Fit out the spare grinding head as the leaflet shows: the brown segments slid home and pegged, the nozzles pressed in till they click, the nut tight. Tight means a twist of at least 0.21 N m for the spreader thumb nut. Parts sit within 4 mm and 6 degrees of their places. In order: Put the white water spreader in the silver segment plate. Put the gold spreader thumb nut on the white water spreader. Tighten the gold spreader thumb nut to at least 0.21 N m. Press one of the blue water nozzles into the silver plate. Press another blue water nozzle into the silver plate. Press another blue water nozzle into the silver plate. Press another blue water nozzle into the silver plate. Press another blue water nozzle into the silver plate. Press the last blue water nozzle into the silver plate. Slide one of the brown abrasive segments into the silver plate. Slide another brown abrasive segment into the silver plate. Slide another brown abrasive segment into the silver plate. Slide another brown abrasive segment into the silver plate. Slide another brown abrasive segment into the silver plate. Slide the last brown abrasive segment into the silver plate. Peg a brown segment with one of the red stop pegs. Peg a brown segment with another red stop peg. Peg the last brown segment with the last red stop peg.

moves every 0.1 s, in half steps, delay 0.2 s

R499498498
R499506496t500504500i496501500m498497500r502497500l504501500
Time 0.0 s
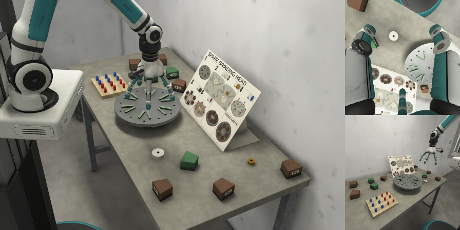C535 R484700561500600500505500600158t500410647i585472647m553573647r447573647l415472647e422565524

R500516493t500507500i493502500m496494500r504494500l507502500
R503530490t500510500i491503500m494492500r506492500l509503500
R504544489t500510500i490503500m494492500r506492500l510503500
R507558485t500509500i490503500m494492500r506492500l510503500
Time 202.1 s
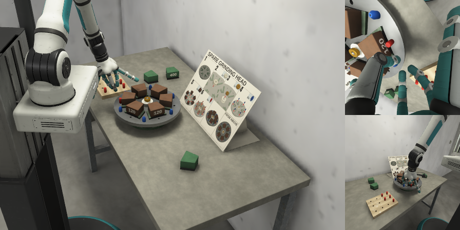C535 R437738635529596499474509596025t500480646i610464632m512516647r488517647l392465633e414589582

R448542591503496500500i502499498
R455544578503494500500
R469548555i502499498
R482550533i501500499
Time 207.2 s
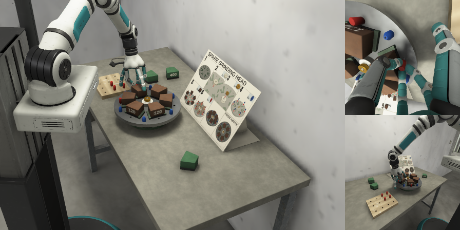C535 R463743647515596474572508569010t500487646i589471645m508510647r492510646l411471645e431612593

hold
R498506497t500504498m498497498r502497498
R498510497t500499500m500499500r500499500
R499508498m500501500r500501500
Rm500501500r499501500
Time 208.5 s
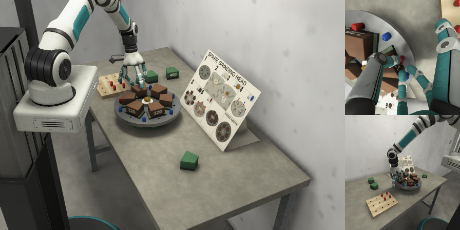C535 R461740650511596475580507560023t500480646i598468640m511515647r488516646l402468640e431611593

R456518562501586504500
R457524559499584506500i504499496l496499496
R460534554496576505500l498499498
R467544547495564504500
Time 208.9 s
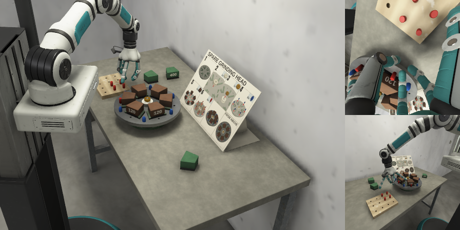C535 R451742665491597476600507495024t500480647i611464630m512516647r488516646l389464630e431627599

R477554529497544502500
R488554514498524501500
R495544504500510503500
R499532498
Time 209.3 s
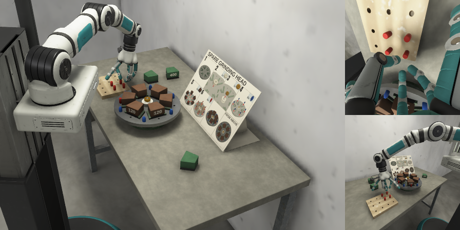C535 R445751674481596479590508457024t500480647i612464629m512516647r488516646l388463629e431642601

R500518497502500499500
hold
hold
hold
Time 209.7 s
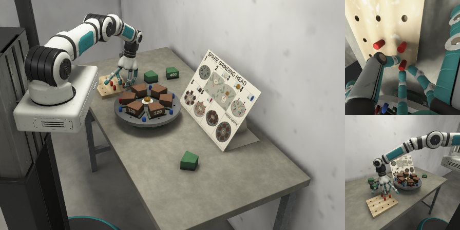C535 R444759675479596479588509453024t500480647i612464629m512516647r488516646l388463629e431651601

hold
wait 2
R498496494
hold
hold
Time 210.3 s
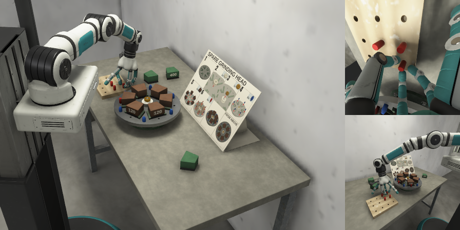C535 R444759675479596479588509453024t500480647i612464629m512516647r488516646l388463629e431651601

hold
Rt500502500i501499500m499498500r501499500
Rt500505500m497495500r503496500
hold
Rt500505500m496495499r503496500
Rt500505500m496495499r503496500
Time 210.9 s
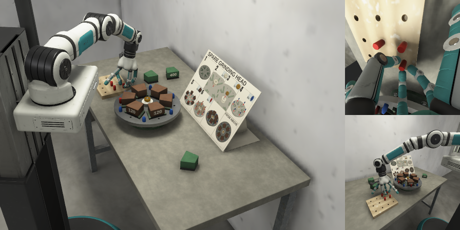C535 R444759675479596479588509453021t500482647i613463628m511515647r489515647l388463629e431650601

Rt500505500r503496500
Rt500501499m499499499r501499499
Rt500504497i498501501m497496497r502497497l502501502
Rt500507495i495502505m496494496r504495496l504502504
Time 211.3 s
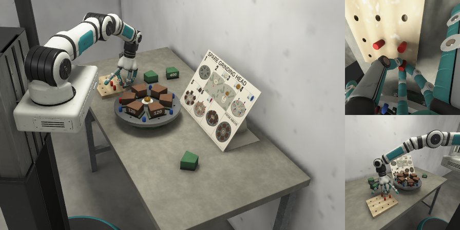C535 R444759675479596479588509453011t500486647i613463629m508511647r492511647l388463629e431650601

Rt500506496i494502505m497495497r503496497l506502505
Rt500506497i494502505m497495497l506502505
R499496498i493502506l506502505
R499490498i496502503l506502505
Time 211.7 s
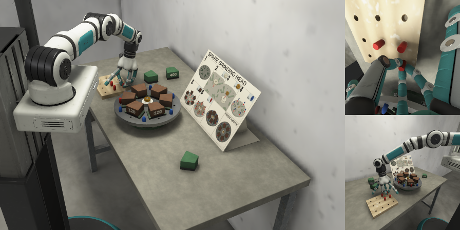C535 R444759675479596479588509453010t500487646i608465633m508510647r492511646l392465633e431650601

R499468496i498501501l506502504
R504446495l506502504
R525432494500498500500i496501502l506502504
R553430491500494500500i494502504l507502504
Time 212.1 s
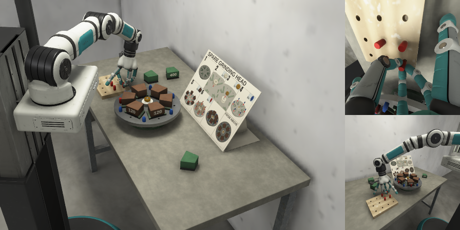C535 R444756675479596479588509453010t500487646i601467639m508510647r492511646l398467638e431647601

R584442483500492500500i494502504l507502504
R606456472500490500500
R612466457498488501500l504501502
R610466446500488500500
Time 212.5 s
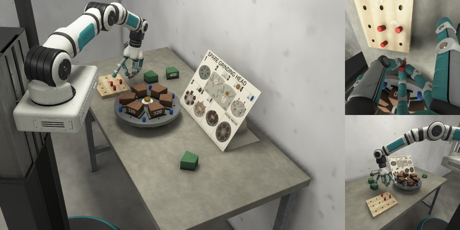C535 R455743673480596479589509456010t500487646i596469642m508510647r492511646l406469642e436639599

R601470435500488500500
R593472427500488500500
R577476423499488498500
R564482428499490498500
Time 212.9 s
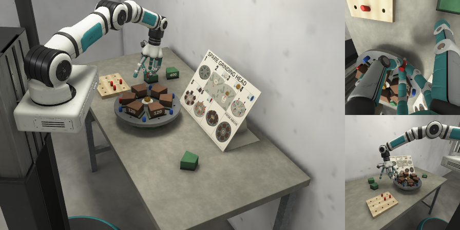C535 R482735661482596477593510465010t500487646i594470643m508510647r492511646l409470644e449632592

R543498441500492500500t500506497m496494497
R528514457m497495497l501501501
R512524476499498498500
R502526493r503497498
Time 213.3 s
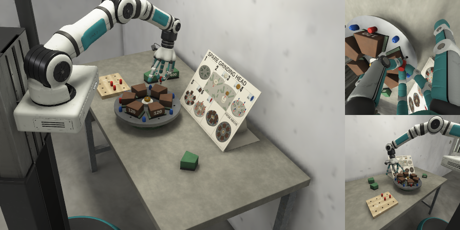C535 R494733648483596476595510471010t500487646i594470643m508510647r492511646l409470644e454625587

R496516498
hold
hold
hold
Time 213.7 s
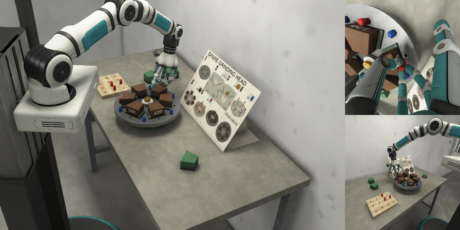C535 R496739645484596476596509472010t500487646i594470643m508510647r492511646l410471645e455628587

R499498498
Rt500505497l499500499
R498502497
R498510497
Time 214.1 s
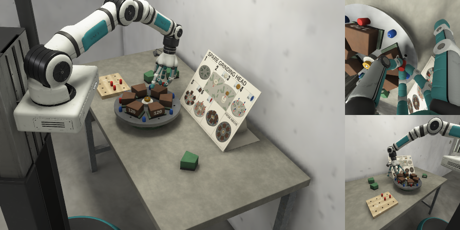C535 R496739645484596476596509472010t500487646i594470643m508510647r492511646l410471645e455627587

R498514497
R498512497
R498508497
R498506497
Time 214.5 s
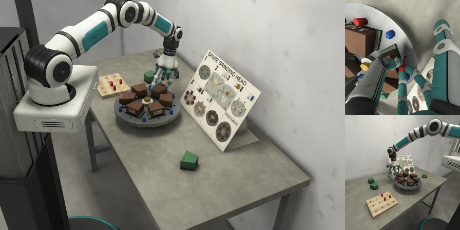C535 R496741645484596476596509472010t500487646i594470643m508510647r492511646l409471644e455629587

R496504498
R496504498
R496504498
R499502498m496494496r502496498l501500500
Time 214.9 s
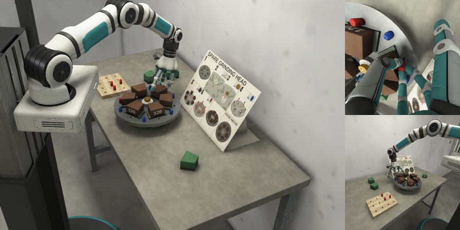C535 R495743645484596476596509472010t500487646i594470643m508510647r492511646l409471644e456630587

hold
Rt500506497l501500501
hold
Rr503496498
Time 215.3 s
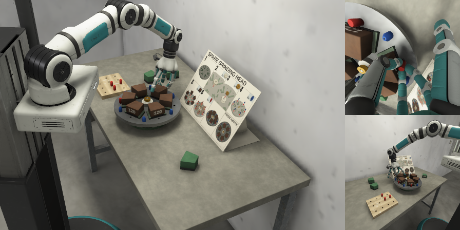C535 R496744645484596476596509472010t500487646i594470643m507510646r492511646l410471644e456631588

Ri499500500
R496496498
hold
Ri498501501l501500500
Rt500507496i497501501r503496497
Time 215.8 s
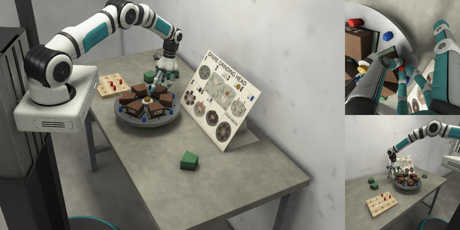C535 R495744645484596476596509472010t500487646i593470644m507510646r492511646l410471645e456631588

Rm496494496
R498498497t500505497m497495497r503497498
R498504497t500502499i501500500m499498499r501499499
R498510497t500499500i502499499m500501500r499500500
R499508498m500501500r499501500
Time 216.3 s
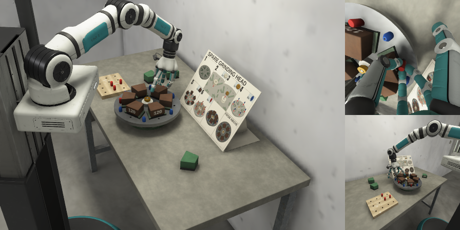C535 R495744645484596476596509472010t500487646i590471645m507510646r492511646l411471645e456631588

Rt500499500m500501500
R497496500t500499500m501501500r499501500
R498490501t500497500m502503500r498503500
R500468500t500495500i507498496m504505500r496505500l492497496
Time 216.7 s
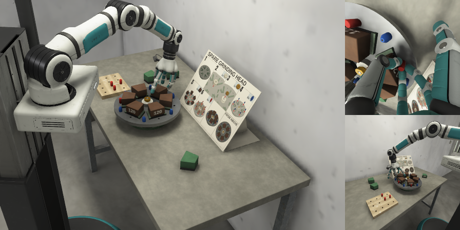C535 R495746645484596476596509472013t500485646i591470644m508511647r491512646l411471645e456633588

R495448504500502500500i512496493m503504500r497504500l484495491
R471454534500512500500i513496492l484495491
R445476570502522499500i512496491l486496490
R422500590502528499500i510497492l490497492
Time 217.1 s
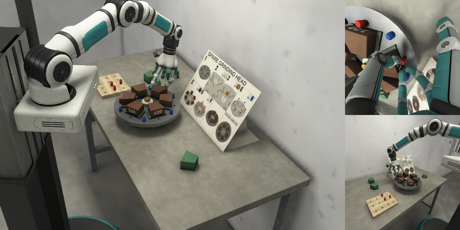C535 R495738647483596476595509470023t500480646i599468640m511515646r488516646l401468640e455629587

R409514592502532499500i508498494l496499496
R400522584500534500500l496499497
R394524576500536500500i502499498l496499496
R387524566503536500500l497499498
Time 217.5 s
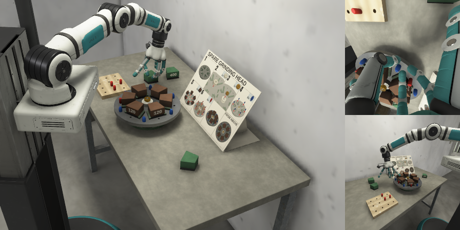C535 R478739666480596480586508450024t500480646i611464630m511516647r488517646l392465633e448638594

R382526555503534500500l496498496
R388530543501530502500i501500499
R401534531501526502500l497499497
R426542517501520502500
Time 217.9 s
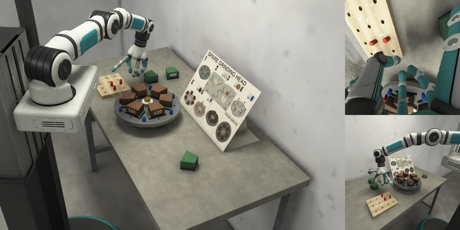C535 R451746682475596487569508428024t500480646i612463629m511516647r488517646l389464631e435648600

R452546508501512502500
R476544501501506502500
R493534498
R499518496
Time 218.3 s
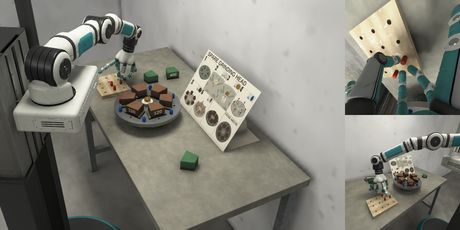C535 R439755685473596489561509421024t500480646i613463629m511516647r488517646l387464629e431653601

hold
hold
hold
hold
hold
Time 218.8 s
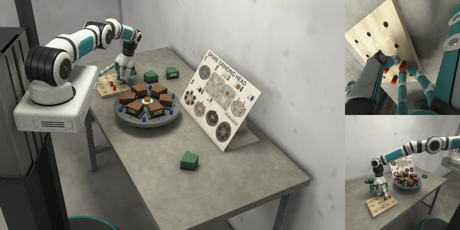C535 R439759685472596490561509421024t500480646i613463629m511516647r488517646l387464629e430659601

hold
R500496493
hold
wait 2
Rt500503500m498497500r502498500
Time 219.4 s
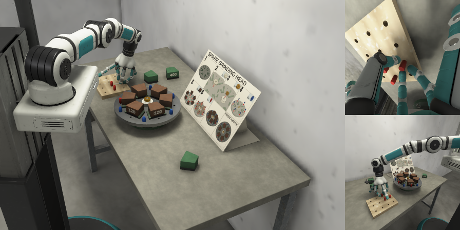C535 R439759685472596490561509421024t500480646i613463629m511516647r488517646l387464629e430658601

Rt500505500m497496500r503496500
Rm497496500
Rt500505500m497496500r503496500
Rt500505500m497496500r503496500
Rt500505500m497496500r503496500
Rt500501499m499499499r501499499
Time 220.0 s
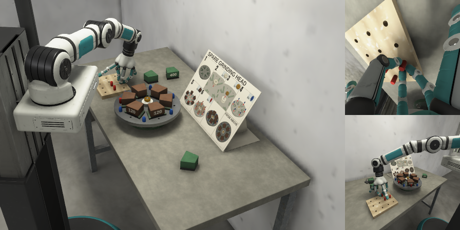C535 R439759685472596490561509421014t500485647i613463629m509512647r491513647l387464629e430658601

Rt500504497i498500502m497496497r502497497l502500501
Rt500507495i495502505m496494495r504495496l506502505
Rt500509495i494502505m495493495r504494496l506502505
Ri494502505l506502505
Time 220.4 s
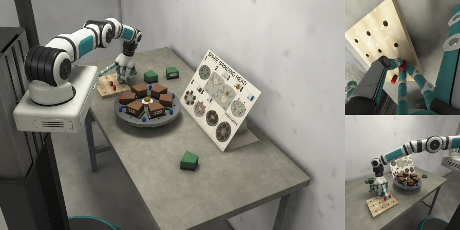C535 R439759685472596490561509421011t500486647i613463629m508511647r492512647l388464629e430658601

R499494496i494502505l506502505
R499478496i494502505l506502505
R499456496i494502505l506502504
R503428490i494502504l506502504
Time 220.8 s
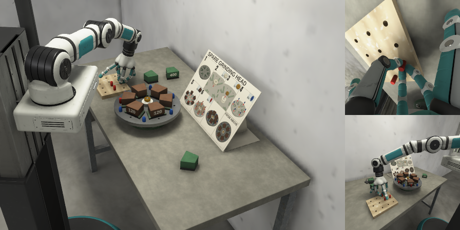C535 R439759685472596490561509421010t500488646i606466635m507510646r492511646l395466635e430658601

R513406480500502500500r505494496l507502504
R531398465500506500500l507502504
R554408442500510500500i496501502l507502504
R574428425499512498500i495501503l507502503
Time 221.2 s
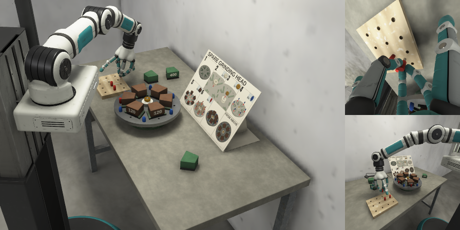C535 R441742683472596491560510420010t500488646i598468641m507510646r492511646l403468641e432633599

R586450414499514498500
R591468411498514501500i496501502l503501502
R593480407498516501500
R594484405499516498500
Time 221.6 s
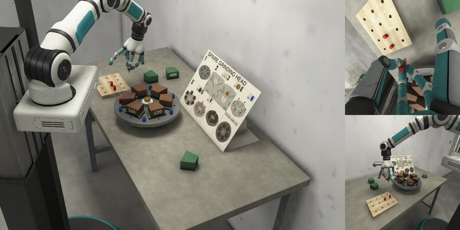C535 R455729669472596493553509416010t500488646i594469643m507510646r492511646l410471644e438616592

R594484405499516498500i498501501
R593484407499516498500
R593486407500516500500
R591488408498514501500
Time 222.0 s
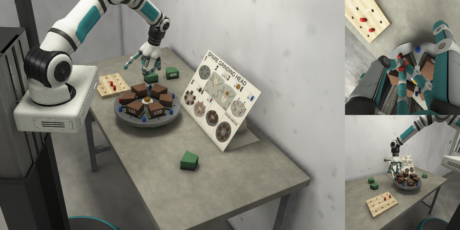C535 R478725646471596497541509409010t500488646i591470644m507510646r492511646l411471645e451604579

R591492408498514501500
R587502413499516498500
R578516420499514498500
R558534437498510501500
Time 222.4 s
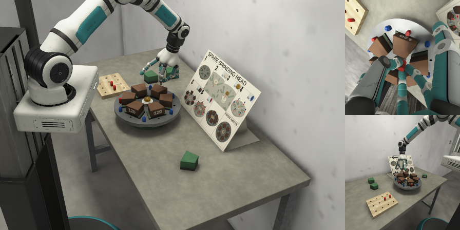C535 R496724629470596500532510406010t500488646i591471645m507510646r492511646l411471645e459602571

R533552463
R512556486499502498500
R501546494
R499528498
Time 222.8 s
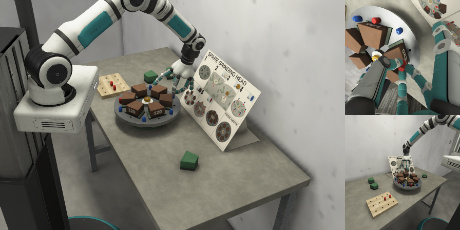C535 R510731616470595502524509403010t500488646i591471645m507510646r492511646l411471645e467606565

hold
R496500498
hold
hold
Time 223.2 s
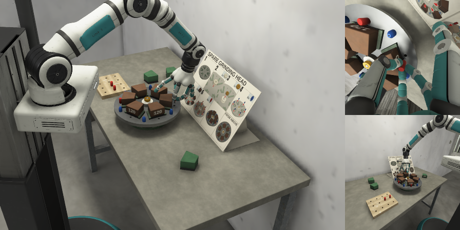C535 R510738616470596501524509403010t500488646i590471645m507510646r492511646l411471645e469611567

R499498498
hold
R498498501
R498498501
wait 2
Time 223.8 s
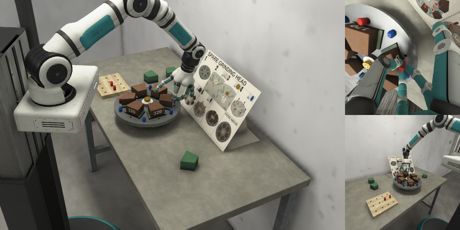C535 R510739616471596501524509403010t500488646i590471645m507510646r492511646l411471645e469611567

R498506497
R496516498
R496516498
R496508498
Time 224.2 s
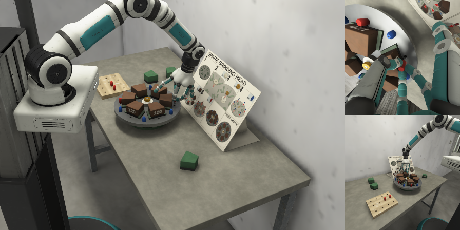C535 R510741616471596501524509403010t500488646i590471645m507510646r492511646l411471645e469612567

R496506498
R496506498
R498506497
R498506497
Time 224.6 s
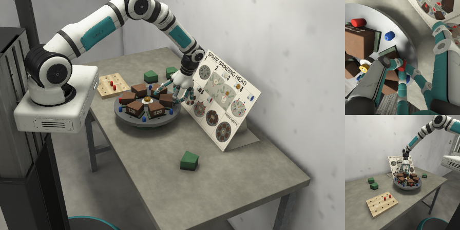C535 R510743616471596501524509403010t500488646i590471645m507510646r492511646l411471645e470613568

hold
hold
hold
hold
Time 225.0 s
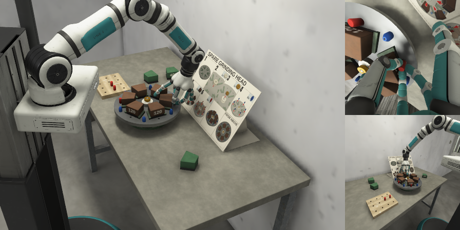C535 R510744616471596501524509403010t500488646i590471645m507510646r492511646l411471645e470614568

R497504500t500506497i499500500m497495497r503496497
R497508500t500502499m499498499r501498499
R499508498t500499500i501500500m500501500r500501500
Ri501500500m500501500r499501500
R500498497t500499500m500501500
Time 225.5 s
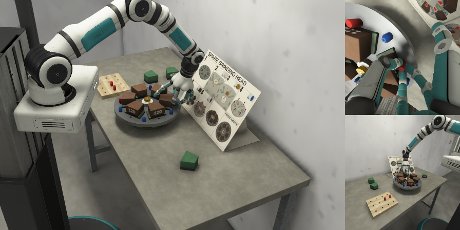C535 R510745616471596501524509403011t500487646i589471645m508511647r492512646l411471645e470615568

R500490497m501501500r499501500
R500466497t500497500m502502500r498502500
R499438498t500495500i507498496m504504500r497504500l492498496
R492412503i512496492m503504500r497503500l487496492
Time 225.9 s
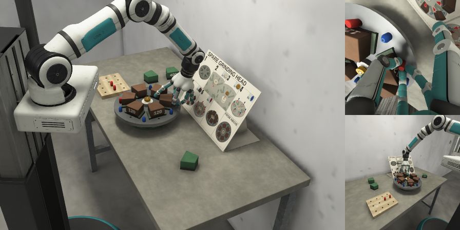C535 R510744616471596501524509403014t500485647i591471645m508512647r491513646l411471645e470615568

R480404510500504500500i516495489l484495489
R445436533500512500500i513496491l485495489
R408480558500518500500i510497492
R389506572500520500500i507498494l493498495
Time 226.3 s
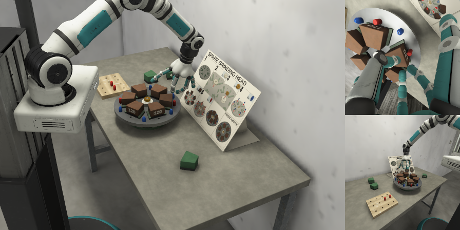C535 R507727618471596503521509403023t500481647i603467637m511516647r488516646l398467637e465604565

R389512572499522498500l496499496
R391512571500524500500
R389514569503524500500
R391516568502522499500i501499499l496499496
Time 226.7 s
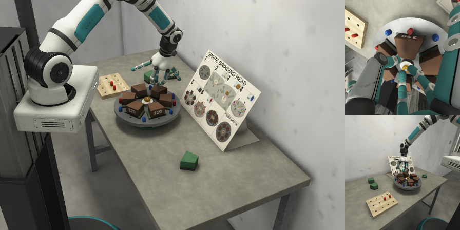C535 R484728634473596506506508400023t500481647i612464630m511516647r488516646l389464631e455598571

R391514568500522500500l496498496
R391516571501522502500
R392520570503522500500l496498496
R396530567503522500500
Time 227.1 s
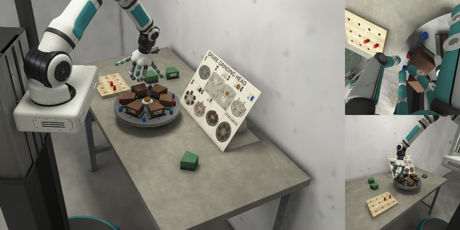C535 R461732650474596511488508401023t500481647i613463629m511516647r488516646l390464632e443598579

R400542564501520502500
R418560551501516502500l499500499
R441570538503512500500
R467572519
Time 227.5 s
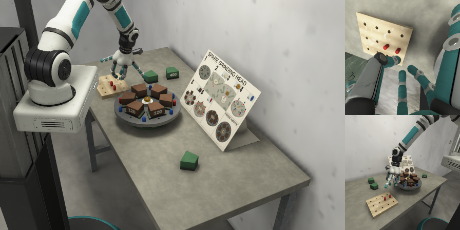C535 R439740664476596515473508404023t500481647i613463629m511516647r488516646l387463629e432603588

R485566506501504502500l498500498
R497552500
R502536499503500500500l497499497
R500516497
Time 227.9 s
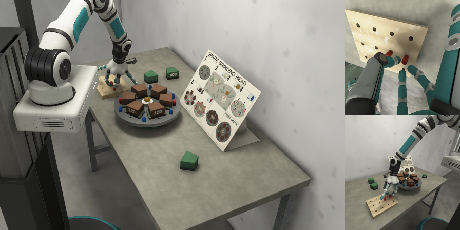C535 R432755669476596516469508405023t500481647i613463629m511516647r488516646l389464631e429615595

R500504497
Rl498499498
hold
hold
hold
